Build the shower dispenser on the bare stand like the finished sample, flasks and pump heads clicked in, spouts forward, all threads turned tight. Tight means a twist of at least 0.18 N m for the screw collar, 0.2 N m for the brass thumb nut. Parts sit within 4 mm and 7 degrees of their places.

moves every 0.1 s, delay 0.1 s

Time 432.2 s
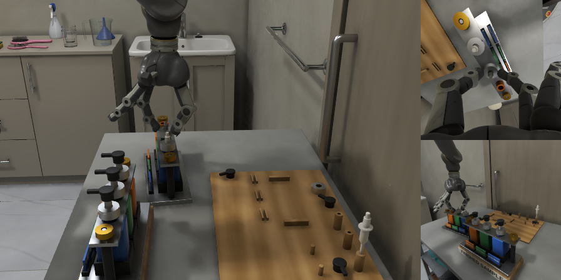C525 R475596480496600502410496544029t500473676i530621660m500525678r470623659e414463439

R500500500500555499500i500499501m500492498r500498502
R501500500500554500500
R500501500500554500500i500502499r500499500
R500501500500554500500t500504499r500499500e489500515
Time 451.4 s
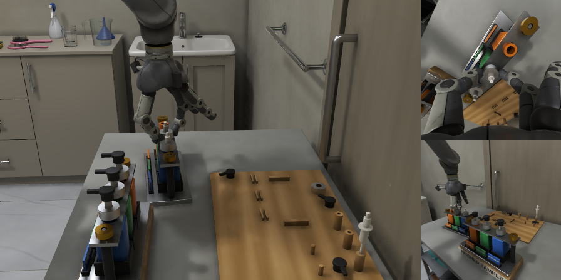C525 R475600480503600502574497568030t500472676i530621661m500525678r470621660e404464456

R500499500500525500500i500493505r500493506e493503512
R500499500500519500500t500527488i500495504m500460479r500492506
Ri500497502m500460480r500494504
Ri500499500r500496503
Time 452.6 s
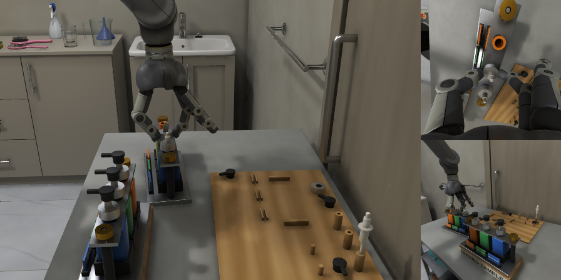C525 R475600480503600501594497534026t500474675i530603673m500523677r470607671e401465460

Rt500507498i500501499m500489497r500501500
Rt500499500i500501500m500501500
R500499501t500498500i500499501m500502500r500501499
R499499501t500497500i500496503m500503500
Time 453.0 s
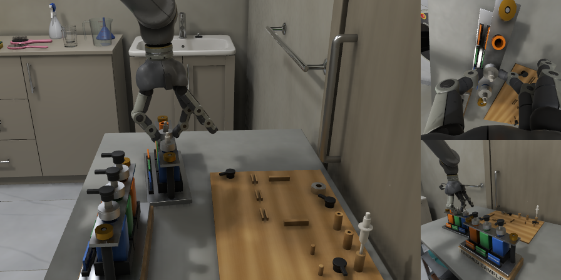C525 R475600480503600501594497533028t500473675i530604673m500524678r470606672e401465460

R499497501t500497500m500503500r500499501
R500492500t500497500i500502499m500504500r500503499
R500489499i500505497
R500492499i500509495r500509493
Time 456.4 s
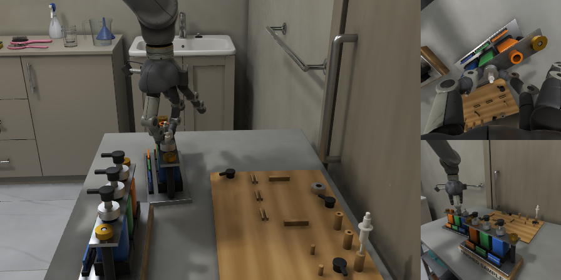C525 R475600480502600503547497588029t500473676i530622659m500525678r470624658e405463453

R500499500500525500500i500493505r500492506
R500499500501519500500i500495504r500492506
Ri500495503r500492506
Rt500527488i500494504m500461481r500492505
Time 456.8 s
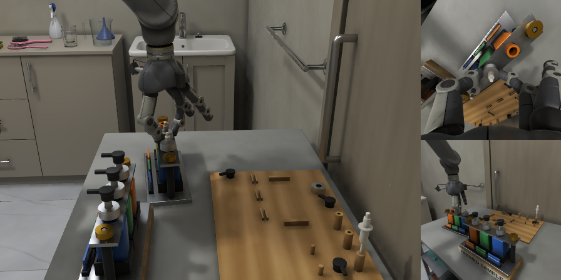C525 R475600480503600503567496574026t500474675i530612667m500523677r470614665e404464455

Rr500492505
Rt500521492i500497502m500470487r500495503
Rt500507498i500501499m500489497r500502499
R499499501t500499500i500503498m500501500r500505497
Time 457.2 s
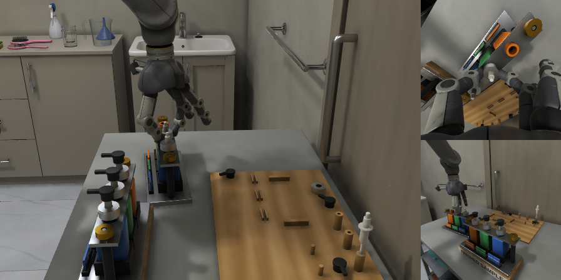C525 R475600480503600503568496573026t500474675i530607671m500523677r470605671e404464455

Rt500498500m500502500r500505497
Rt500497500m500503500
R499499501t500496500m500503500
R500497500
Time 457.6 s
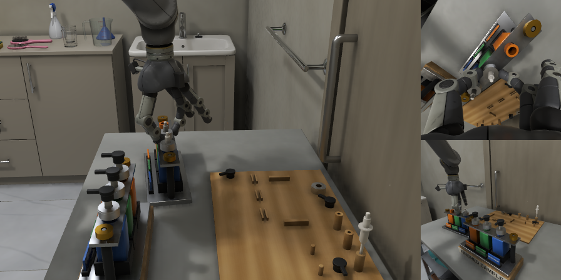C525 R475600480502600503568496573033t500471676i530610669m500526678r470610668e404464455

R501491499
R502484497i500507495m500502500r500507495
R509473491499498499500t500499500i500511492m500502500r500510492
R519466482499496499500t500499500i500511491m500502500r500511492
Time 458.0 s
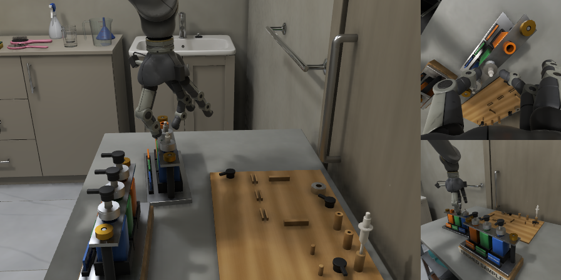C525 R476594479503600503568496574037t500468676i530613667m500529678r470614666e403462453

R531471471499494499500i500508493r500508493
R540482462498493498500t500499500i500505495r500505496e514503491
R544493459498492498500i500504497m500501500
R544498459499492498500r500502499
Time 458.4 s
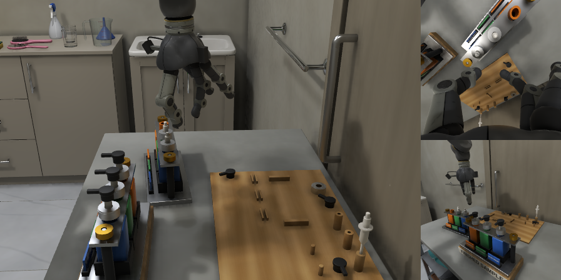C525 R490583466505600501560496580040t500467676i530623659m500530678r470624658e404460448

R544500457499492497500i500501499
R544500457499492497500
R543500459499492497500r500501499
R543500459499492497500
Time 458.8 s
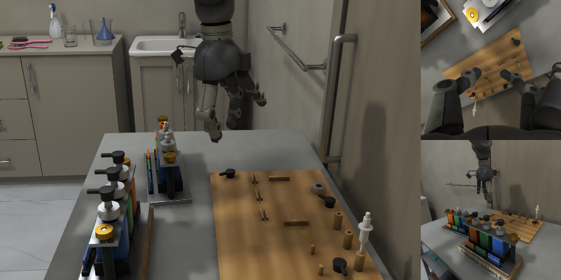C525 R510583447508600501549496587041t500467676i530624657m500531678r470623659e416466442

R544500458499491497500e527518486
R544500457499491496500
R544500459499492496500
R544500458499492496500
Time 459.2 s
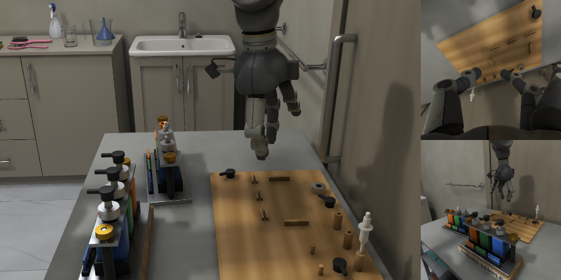C525 R529583428512599500537495593041t500467676i530624657m500531678r470623659e429474435

R544500458500492496500
R543500458500492497500
R542500459500492497500
R541501461500493496500
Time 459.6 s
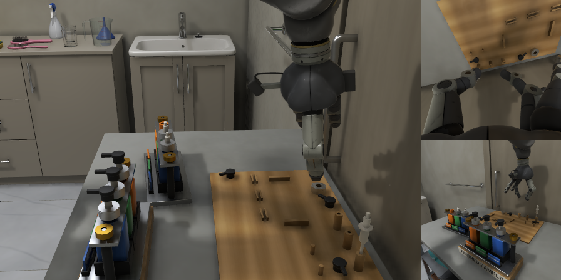C525 R549583410515599502525495597041t500467676i530624657m500531678r470623659e442487423

R536506467500494496500
R530512473499494497500
R519517483500496498500
R510519492
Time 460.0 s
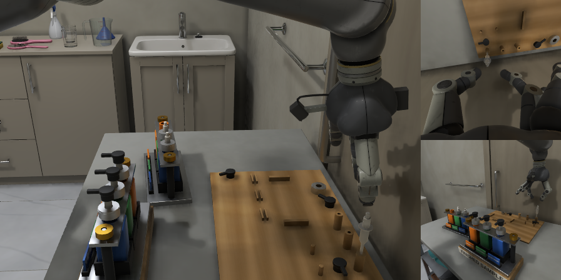C525 R563587396518598503515494599041t500467676i530624657m500531678r470623659e453506411

R504513497
R501506500
R500502500
R500501500
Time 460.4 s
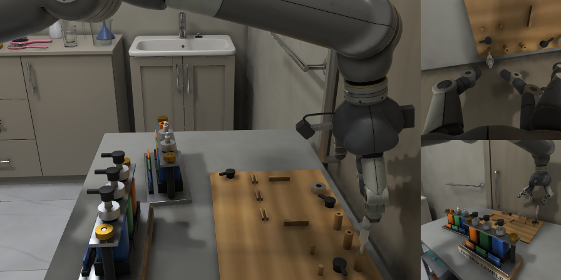C525 R565592395519598503515494599041t500467676i530624657m500531678r470623659e455512409

hold
hold
hold
R500511501t500503500m500498500
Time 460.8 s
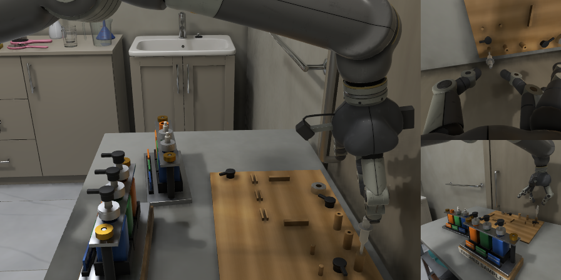C525 R565592394519598503515494599041t500467676i530624657m500531678r470623659e455512409

R500522501499499499500t500505500m500496500
R501523501
R501513501500500500500t500505500m500496500
R499506500t500504500m500496500
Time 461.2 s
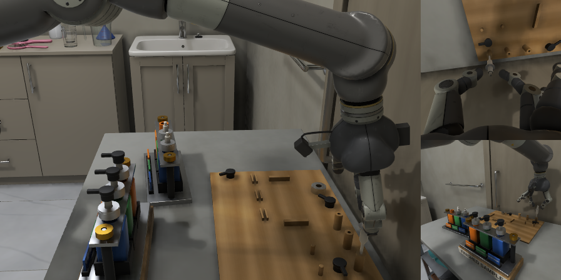C525 R565600395520598503514494599033t500471676i530624657m500528678r470623658e455513409

Rt500504500m500496500
R500500500t500504500m500496500
Rt500504500m500496500
Rt500504500m500496500
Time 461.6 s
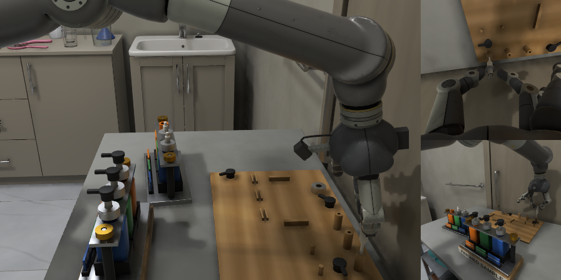C525 R565601395520598503514494599024t500476676i530624657m500523678r470623658e456514409

Rt500504500m500496500
Rt500504500m500496500
Rt500504500m500496500
Rt500504500m500496500
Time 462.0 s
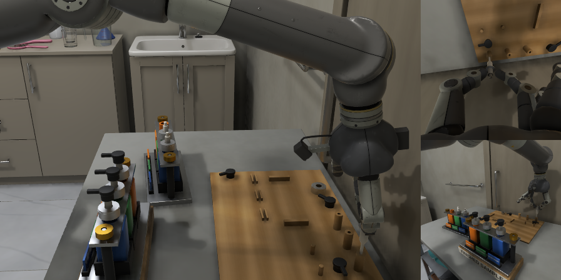C525 R565601395520598503514494599015t500480676i530624657m500518678r470623658e456514409

R500499500t500504500m500496500
R500493500t500504500m500496500
R500484500t500499500m500501500
R500468500t500503499i500498502m500494498r500500499
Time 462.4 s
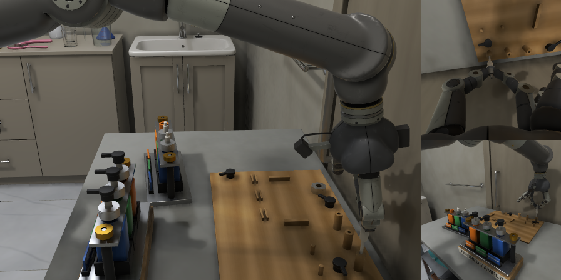C525 R565599395520598503514494599009t500483676i530624657m500516678r470623658e455514409

R499454500t500507497i500494505m500487495r500497503
R496447503t500511496i500493506m500483493r500493506
R491451509i500492506r500492506
R483463519t500512495i500492506m500485493r500491506e484463518
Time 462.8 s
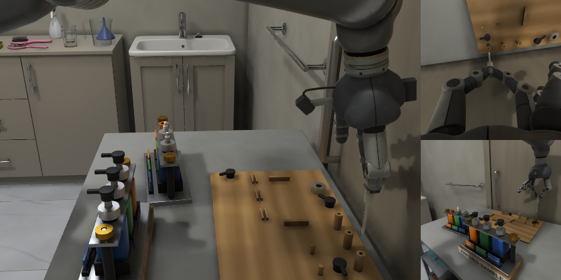C525 R564579396520598503514494599007t500484675i530619662m500513677r470618663e453507409

R475477527i500492506m500484493r500493505
R469486532i500492505r500492505
R465493537500501500500t500511496i500492505r500492505
R462498541i500492505
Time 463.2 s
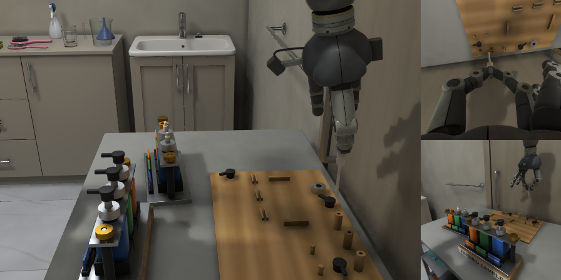C525 R552570408521598503514494599006t500484675i530609669m500514677r470608670e444488418

R459499545i500492505r500494503
R457500546i500492504r500495502
R456500546500501501500i500493504r500495502
R457500546i500495502r500495502
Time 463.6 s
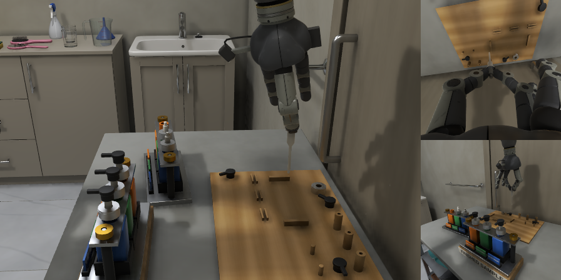C525 R534570428521598503515494599006t500484675i530600674m500514677r470600674e428472428

R457500546i500496502r500495502e468480519
R457500545
R457500545500501501500
R457500546
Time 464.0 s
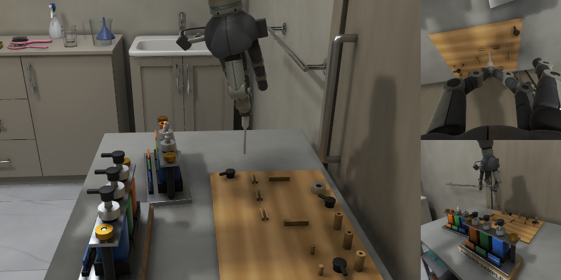C525 R515570449521598502516494599006t500484675i530595676m500514677r470595676e413462436

R457500546
R457500546
R458500546500501501500
R458500546
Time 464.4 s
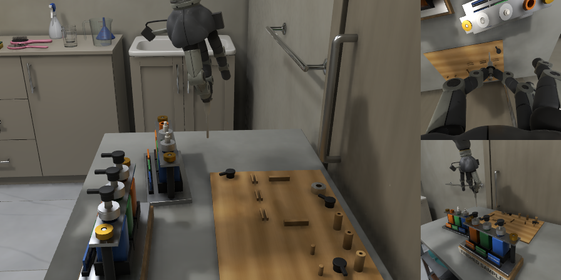C525 R496570469521598502517494598006t500484675i530595676m500514677r470595676e400456440

R458499546
R459499544e480496509
R464500537e483498509
R473501529
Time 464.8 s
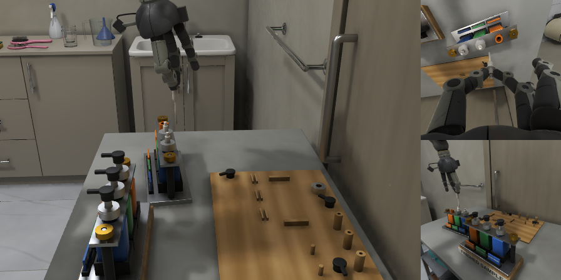C525 R478570489521598502518494598006t500484675i530595676m500514677r470595676e391453444

R484501517
R492500508
hold
hold
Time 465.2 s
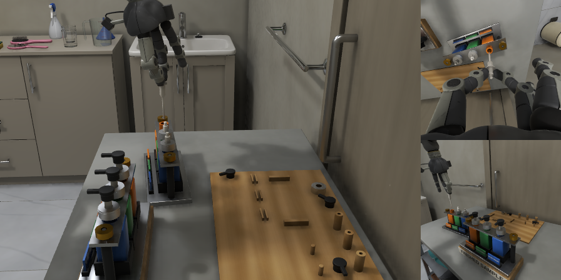C525 R472570496520598502518494598006t500484675i530595676m500514677r470595676e387453445

R500500500
hold
R500500500
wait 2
R500507499
R500514499
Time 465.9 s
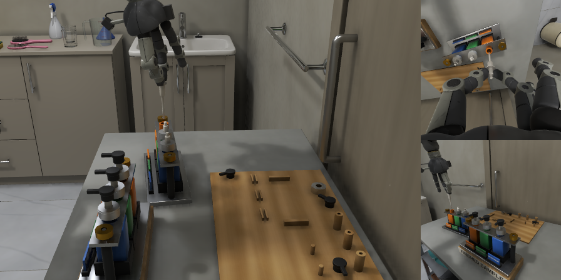C525 R472570496520598502518494598006t500484675i530595676m500514677r470595676e387453445

R500517500501500500500
R500518500
R500523499
R500529500
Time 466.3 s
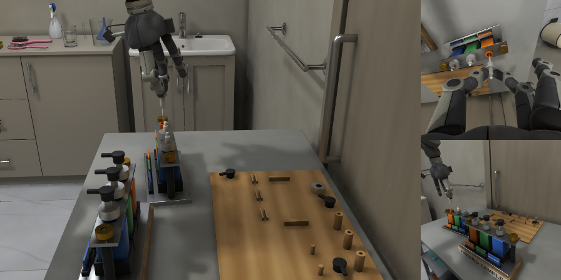C525 R472578496520598503518494598006t500484675i530595676m500514677r470595676e390455448

R500531500
R500529500500500500500
R499524499
R500518499
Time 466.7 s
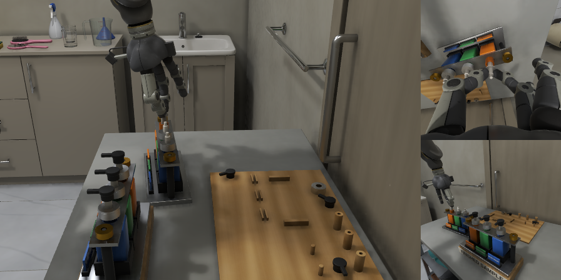C525 R472592496520598502518494598006t500484675i530595676m500514677r470595676e395459453

R500510500
R500504500
R500501500
hold
hold
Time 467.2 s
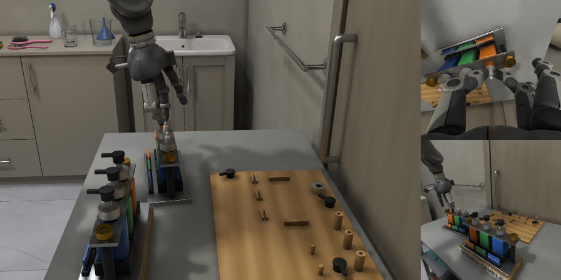C525 R472596496520598503518494598006t500484675i530595676m500514677r470595676e397460455

Rt500506498m500492497
R500500500t500499500m500499500
Rt500498500m500501500
Rt500497500m500502500
Rt500496500m500504500
Rt500492500i500509496m500508500r500509496
Rt500485500i500517491m500516500r500519490
Ri500519489m500513500r500520489
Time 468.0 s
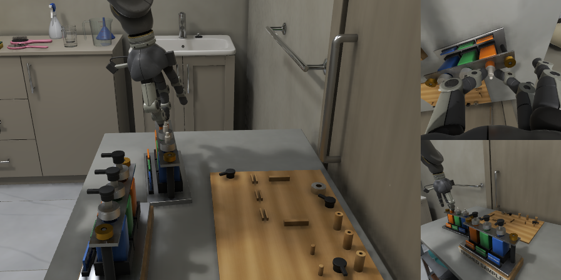C525 R472596496520598503518494598016t500479676i530596676m500518678r470596676e397460455

Ri500515490r500516489
Rt500495500i500512491r500512491
Ri500510492r500509492
Ri500507494m500501500
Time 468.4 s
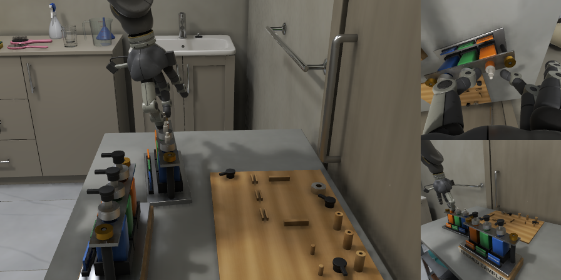C525 R472596496520598503518494598041t500467676i530617664m500531678r470618663e397460455

Ri500504496r500502498
Ri500502498r500505496
R500498500i500504496r500505496
R500497500i500503497r500504496
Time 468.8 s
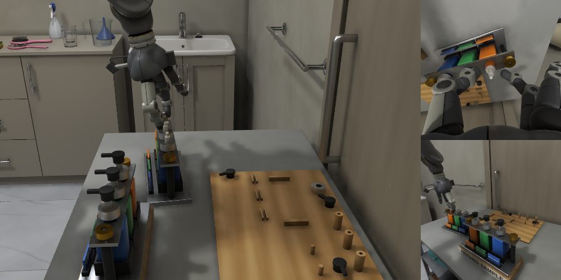C525 R472596496520598503518494598043t500466676i530621660m500532678r470621660e397460455

R500493499i500505496
R500489499
R507484497500499500500i500504496r500504496
R518479493500496500500i500501499r500503497
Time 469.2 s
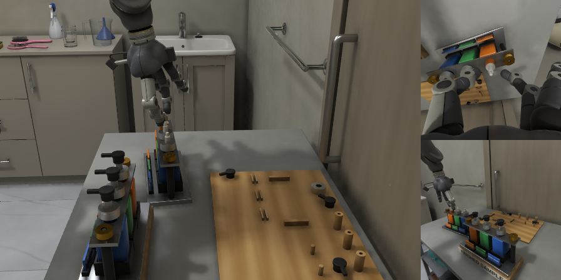C525 R472593496520598503518494598043t500466676i530624658m500532678r470621660e396459454

R533481487499493500500e511501492
R546489481499490500500e523508495
R554497479499488501500e533513495
R557500478499487500500r500503497
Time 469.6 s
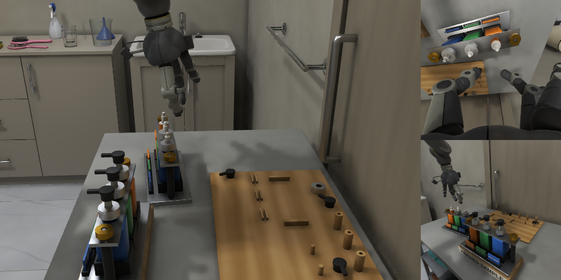C525 R485585490520598504507495600043t500466676i530625657m500532678r470620661e401460450

R558500477499487499500
R557500477499487499500
R557500477499487500500r500503497
R557500478499487499500
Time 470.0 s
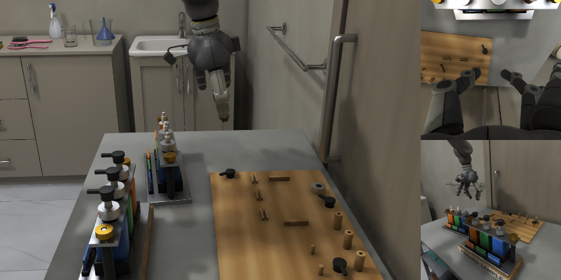C525 R511585480518598505487497599043t500466676i530625657m500532678r470619662e418468446

R557506478500487499500r500503497
R556516477500487499500r500503497
R554527478499488499500r500503497e540547491
R550535481499489498500r500504496e537552493
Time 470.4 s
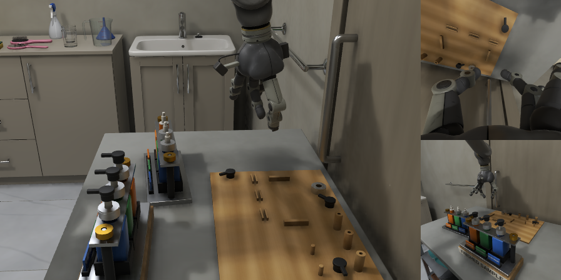C525 R536588470516598508468498595043t500466676i530625657m500532678r470617664e436483440

R544539484500490498500e534556491
R538539486500491498500r500506495
R533538488500493498500
R523534492500495499500
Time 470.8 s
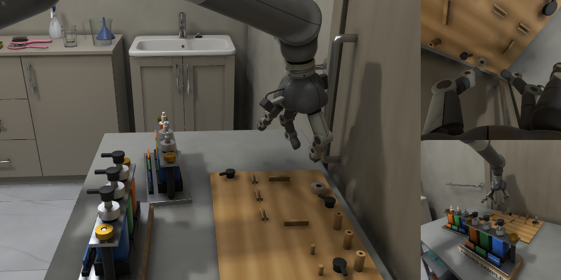C525 R556604462516598509453499588043t500466676i530625657m500532678r470616665e452509436

R513529496500497499500r500505496
R506520499r500505496
R502510500r500505496
R501503501r500505496
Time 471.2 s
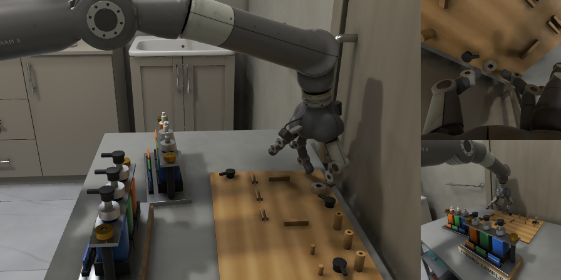C525 R562617460515598510449499586043t500466676i530625657m500532678r470620661e457527435

hold
hold
hold
R500500500r500502498
hold
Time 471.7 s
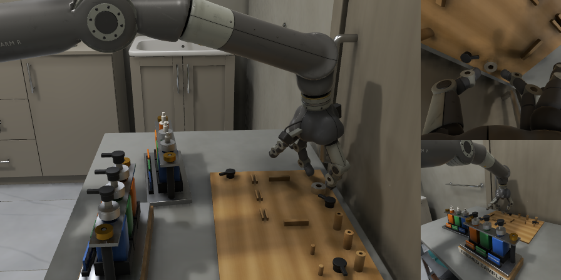C525 R563618460516598510449500586043t500466676i530625657m500532678r470623659e457528435

hold
R500501500t500501500r500502498
R500507500t500502500i500499501m500497500
R500514500500499500500t500506499i500495504m500491498r500499500
R500515500t500503499i500499501m500497499r500502498
R500511500t500499500i500501499m500502500r500505496
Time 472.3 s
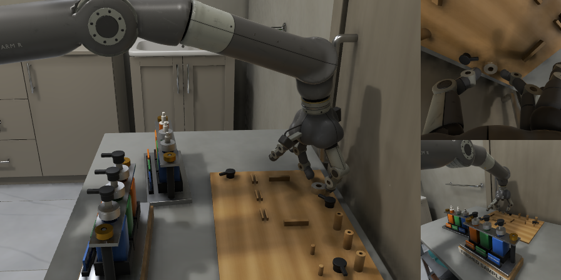C525 R563621460516598510448500586039t500468676i530624658m500529678r470621660e457530435

R500504500m500505501r500505496
Rr500504496
hold
Rr500502498
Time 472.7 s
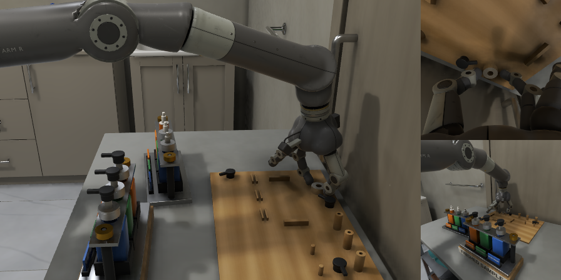C525 R563624460516598510448500585039t500468675i530624657m500531677r470624658e457532435

Rt500503501m500497501r500503497
Rt500504501m500496501
Rm500496500
Rt500505500m500494500
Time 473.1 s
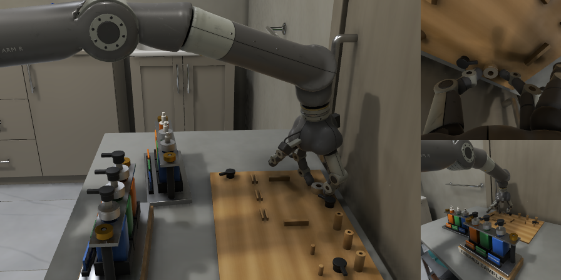C525 R563624460516598510448500585036t500470676i530625657m500528678r470621660e457532435

R499501500500500500500t500506500m500494500
Rt500507499
R499501501t500504499m500496499r500503497
Rt500509497i500495504m500487495r500501499
